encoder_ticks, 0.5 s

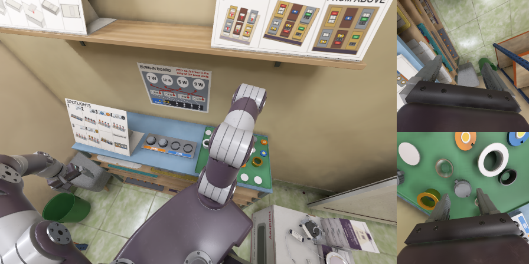R joints 68 17 55 84 1 24 -75, 191 -510 73, 0 1 -100, -10 99 1, 62. L joints 5 51 2 85 0 41 -5, 536 228 130, 0 0 -100, 0 100 0, 94. Torso joints 744. Base. Head -42 53. Camera -3 -51 812, 45 -41 -80, -67 -74 0
2824,2247,2678,3004,2063,2318,1192,62,2103,2631,2070,3020,2047,2519,1994,94,744,0,0,2048,1567,2648

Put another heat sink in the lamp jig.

2824,2261,2682,2995,2060,2307,1194,62,2103,2631,2070,3020,2047,2519,1994,94,744,0,0,2048,1569,2648
